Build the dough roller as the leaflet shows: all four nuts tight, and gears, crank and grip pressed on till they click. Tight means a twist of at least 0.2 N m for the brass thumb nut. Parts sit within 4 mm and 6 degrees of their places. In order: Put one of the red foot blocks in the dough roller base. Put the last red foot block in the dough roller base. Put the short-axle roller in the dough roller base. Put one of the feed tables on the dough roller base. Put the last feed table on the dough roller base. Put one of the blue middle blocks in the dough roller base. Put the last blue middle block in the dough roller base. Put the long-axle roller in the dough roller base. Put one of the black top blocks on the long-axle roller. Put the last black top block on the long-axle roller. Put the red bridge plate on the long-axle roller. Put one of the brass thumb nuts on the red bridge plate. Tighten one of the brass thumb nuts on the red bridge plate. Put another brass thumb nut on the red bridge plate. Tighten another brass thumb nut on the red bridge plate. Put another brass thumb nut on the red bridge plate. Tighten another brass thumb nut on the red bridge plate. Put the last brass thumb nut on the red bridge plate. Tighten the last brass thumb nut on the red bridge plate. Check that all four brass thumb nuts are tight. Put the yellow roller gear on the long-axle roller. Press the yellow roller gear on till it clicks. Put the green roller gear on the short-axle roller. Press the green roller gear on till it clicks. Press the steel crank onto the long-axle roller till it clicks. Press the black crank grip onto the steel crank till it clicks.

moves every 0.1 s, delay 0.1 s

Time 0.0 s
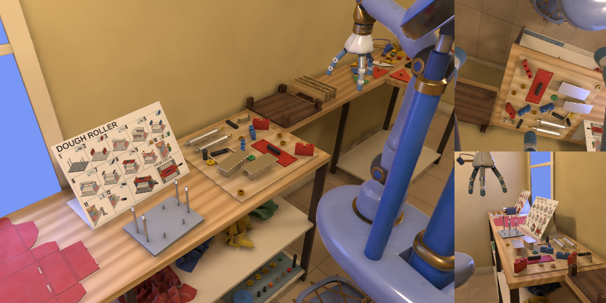C535 R604630540500600499413500450142t500418647i571541647m429541647e625589464

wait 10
B502504503
B509513510
B517525519
B524536527
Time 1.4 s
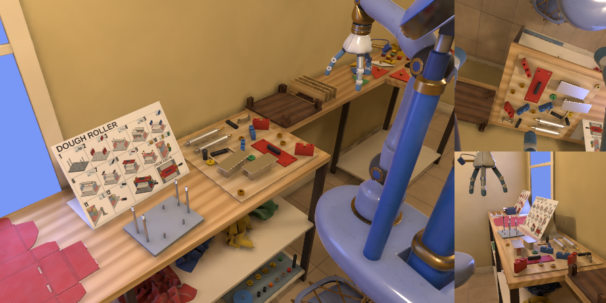C535 R601630539500600500414500449142t500418647i571541647m429541647e622589464

B528543533
B531548537
B531548537
B529545534
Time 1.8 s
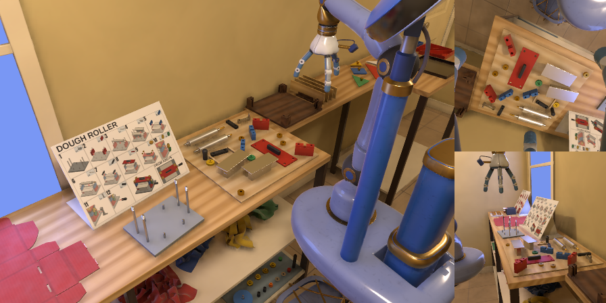C535 R571630537500600499419500441142t500418647i571541647m429541647e600589465

B525538529
B518527521
B510515512
hold
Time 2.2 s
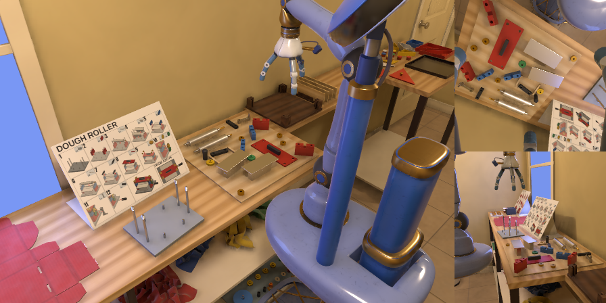C535 R545630533501600500425500434142t500418647i571541647m429541647e581589463

hold
hold
hold
hold
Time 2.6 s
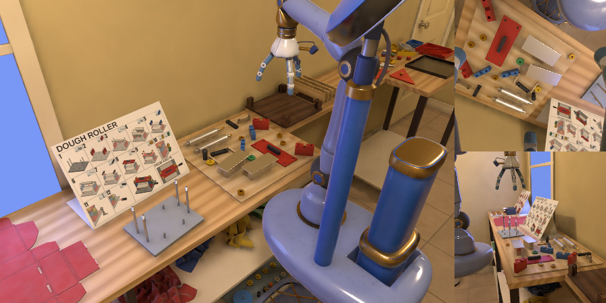C535 R543630533500600500425500434142t500418647i571541647m429541647e579589463

hold
R503507503500507500500t500503500i497499500m503498500
R507516506500515500500t500509500i493496500m507496500
R512526509500524500500t500512500i490494500m510494500
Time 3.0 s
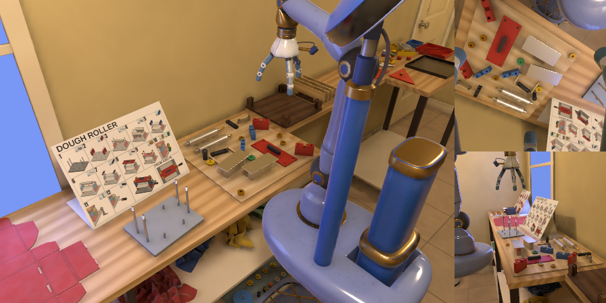C535 R544631533500600500422500437142t500419647i570540647m430540647e579589463

R515533512500531500500t500510500i491494500m509495500
R517538514500536500500t500507500i491495500m509495500
R518540515501537500500t500506500i491495500m509495500
R519541514501538500500t500505500i491495500m509495500
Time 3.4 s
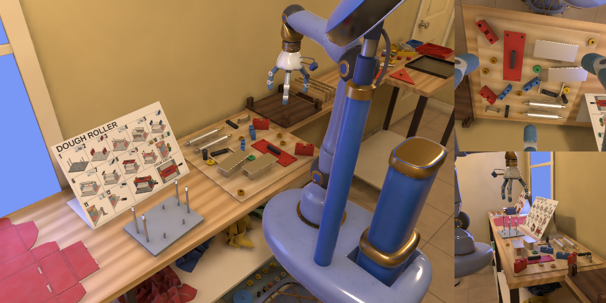C535 R550645538500600499403500475118t500432647i558533647m442534647e579589463

R518540514501538500500t500506500i491495500m509495500
R518541515500539500500t500507500i491495500m509495500
R518541515500539500500t500508500i491494500m509494500
R519541515501539500500t500508500i490494500m510494500
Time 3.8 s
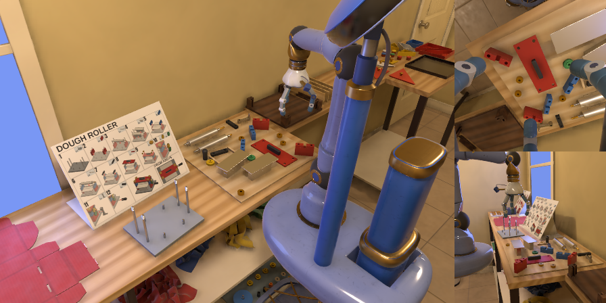C535 R557663544500600499405500532096t500440647i547527647m453527647e577589466

R519540514501538499500t500508500i490494500m510494500
R519541515501539499500t500508500i489494500m511494500
R518541516501538500500t500508500i489494500m511494500
R518541515501538500500t500511500i495497500m505497500
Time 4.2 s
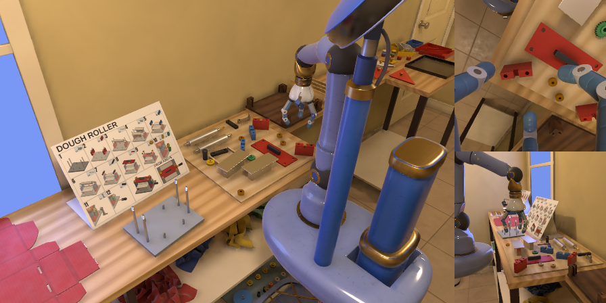C535 R565681551500600499438501579071t500450647i535520647m465520647e573590475

R519540514501538500500t500512499i495497499m505497499
R517537514501536500500t500513500
R515533513501532500500t500505498i490494497m510494497
R512526510501524500500t500501500i499500500m501499500
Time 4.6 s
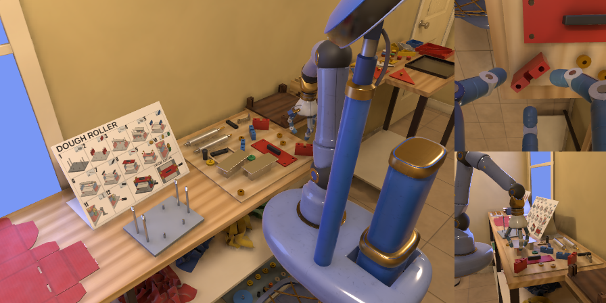C535 R573698557500600499489501599051t500464647i528516646m472516646e569593488

R508517506501516500500t500503500i498499500m502499500
R504508503501508500500t500513497i489494496m511494496
R501502501t500501501i502501501m498502501
Rt500498501
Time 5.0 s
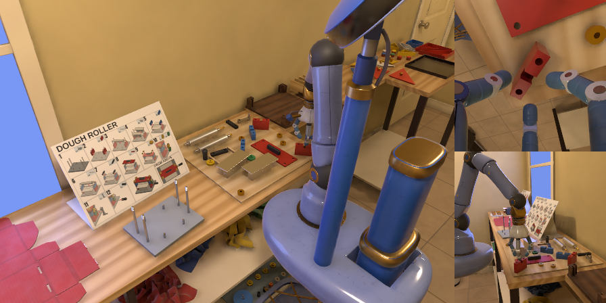C535 R577707560500600500516500599038t500471646i522513645m478513645e567595495

hold
hold
hold
R499500500m499500500
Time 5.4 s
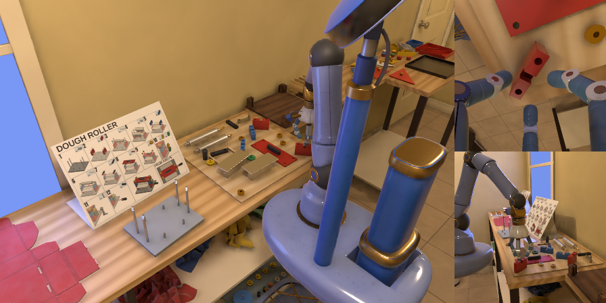C535 R577706560500600500516500599045t500469647i526515647m473516647e567595495

hold
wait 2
R500507500
R500515501
R500519501
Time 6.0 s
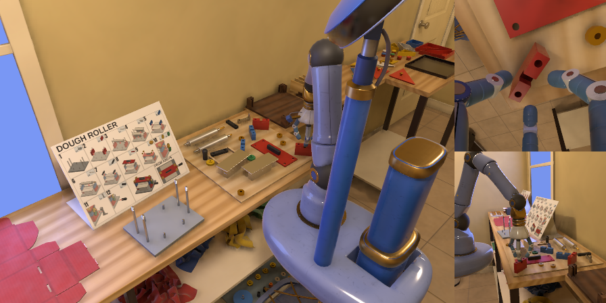C535 R576709560500600500516500599046t500469647i526515647m473516647e567595496

R500518501500500499500
R500515501
R499512500
R500507500
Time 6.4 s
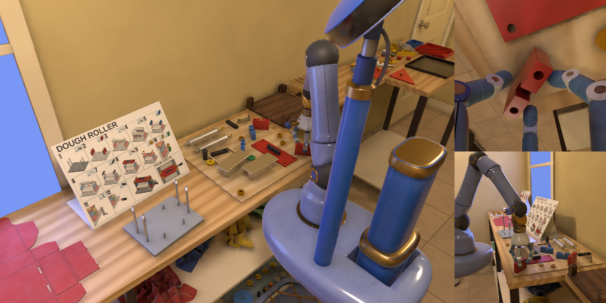C535 R576716561501600500516500599046t500469647i526515647m473516647e566598501

hold
R500500500
Rt500503500i497498500m503498500
Rt500509500i492496500m508496500
Rt500507500i495497500m506497500
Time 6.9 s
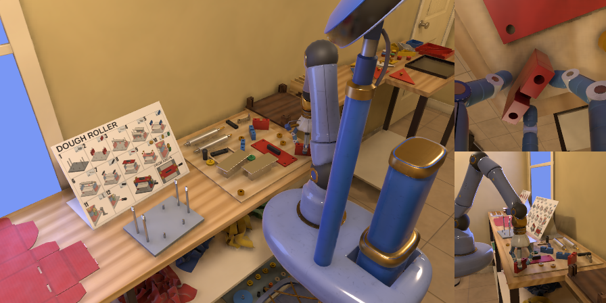C535 R576717561501600500516500599045t500470647i526515647m473515647e565598502

Rt500505498i493496497m507496497
Rt500502500i498499500m502499500
Rt500504500i496498500m503498500
Rt500503501
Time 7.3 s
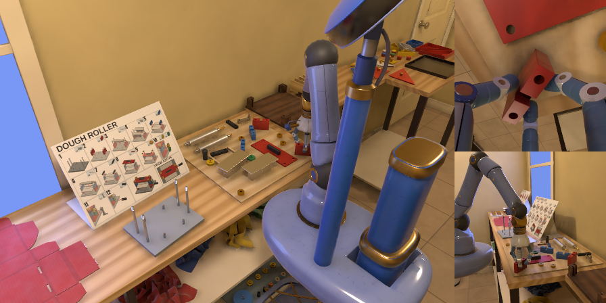C535 R576717561501600500516500599028t500477646i519511645m481511645e565598502

Rt500501499i498499499m502499499
Rt500507496i491494495m509494495
Rt500513493i485490491m516490491
R500498500t500515493i484490491m516490491
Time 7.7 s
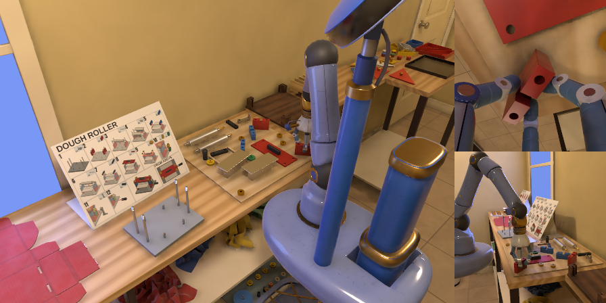C535 R576717561501600500516500599021t500480646i514510645m485510644e565598502

R500491500t500516493i489490493m511491494
R500483500t500515494i491491494m509491494
R500480499
R500481500
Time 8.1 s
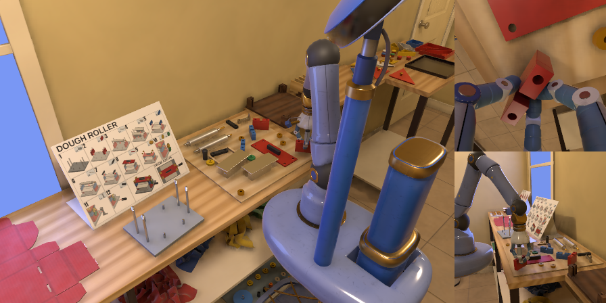C535 R576712561501600500515500599012t500480646i507509642m493509642e566597500

R500488500
R500495500
Rt500514493i493491495m506492495
hold
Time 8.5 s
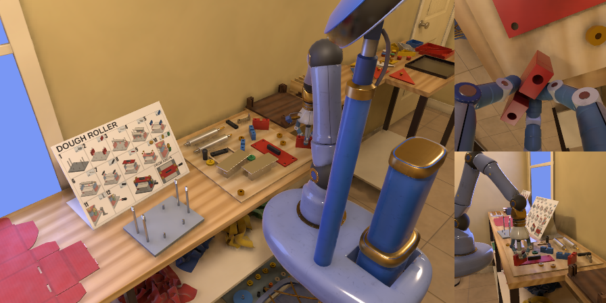C535 R576708561501600500516500599012t500480646i507509642m493509642e567596496

R500498500t500513494i494492496m505492496
R497488498500498500500
R491478494500494500500i495492495
R478475484500486500500i495492496
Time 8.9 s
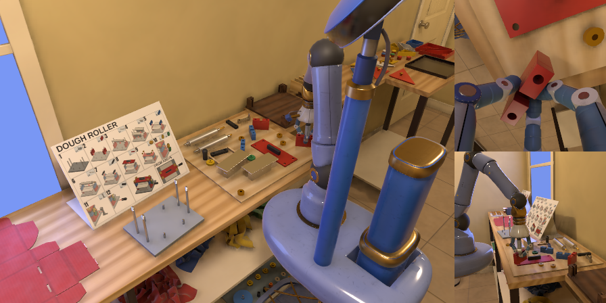C535 R575705560501600500513500599012t500480646i507509642m493509642e567595495

R464478475500479500500
R454483469500473499500t500512494i496492496m504493496
R451488466500470499500t500512495
R451491465499469499500m504493497
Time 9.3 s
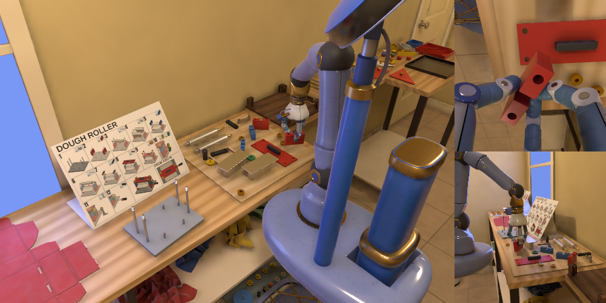C535 R560696549502600501481499598012t500480646i507509642m493509642e569591481

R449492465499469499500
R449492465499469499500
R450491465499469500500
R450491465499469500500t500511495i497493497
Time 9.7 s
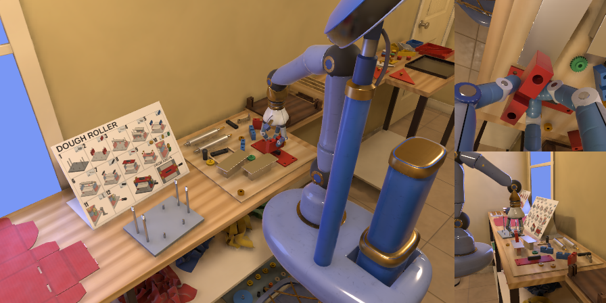C535 R539693534503600502439500580012t500480646i507509642m493509642e572589471

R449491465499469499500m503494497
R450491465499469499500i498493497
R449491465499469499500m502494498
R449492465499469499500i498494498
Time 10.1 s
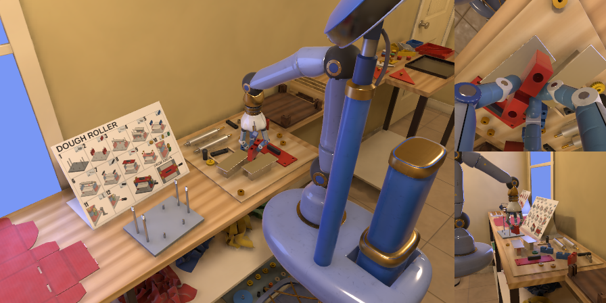C535 R518689519504600504410502544012t500480646i507509642m493509642e571589468

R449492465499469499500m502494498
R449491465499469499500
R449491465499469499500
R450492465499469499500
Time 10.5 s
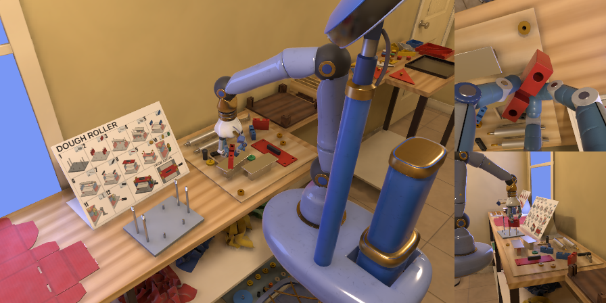C535 R497685504505600505400505501012t500480646i507509642m493509642e564590470

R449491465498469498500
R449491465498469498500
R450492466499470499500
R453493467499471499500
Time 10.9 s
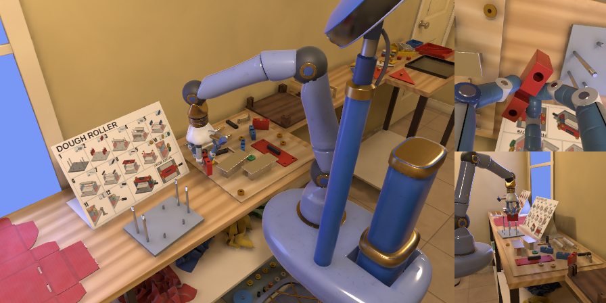C535 R475681489506600506410508456012t500480646i507509642m493509642e551593474

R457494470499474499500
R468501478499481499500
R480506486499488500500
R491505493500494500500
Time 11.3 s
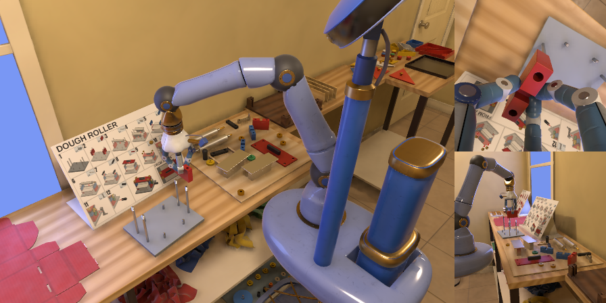C535 R460681477507600507430509429012t500480646i507509642m493509642e536599476

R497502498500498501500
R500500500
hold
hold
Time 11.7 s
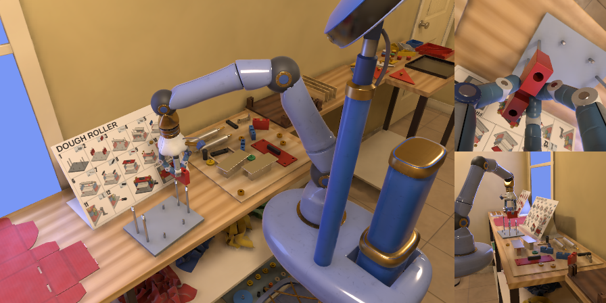C535 R458682476506600507433509427012t500480646i507509642m493509642e534600476

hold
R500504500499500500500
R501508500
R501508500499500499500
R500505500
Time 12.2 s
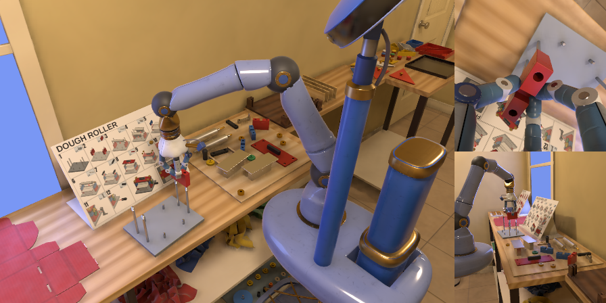C535 R458684476506600506433508426012t500480646i507509642m493509642e534600476

R500504500
R500504500
R500505500
R500505501
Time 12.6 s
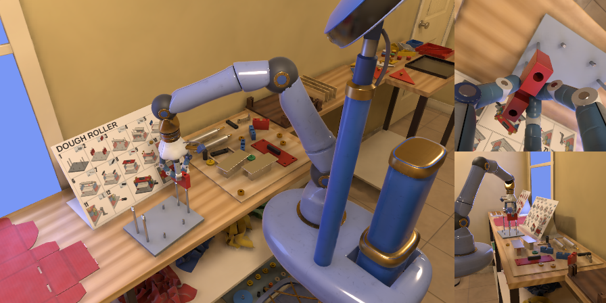C535 R458686476506600505433508426012t500480646i507509642m493509642e533601476

R500507500
R501508500
R501509500
R500508500t500510496i499493498
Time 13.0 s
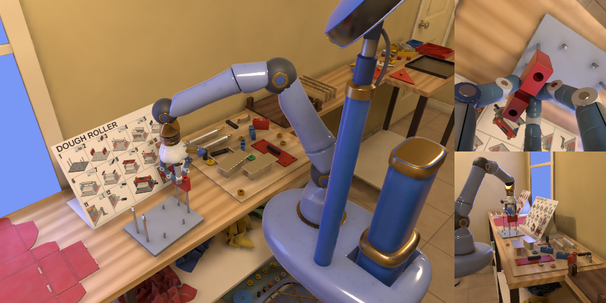C535 R458689476506600505433508426012t500480646i507509642m493509642e532601477

hold
R500501500i498494498
hold
Ri499495498m501495498
R500501500t500510496m500495499
R500509500
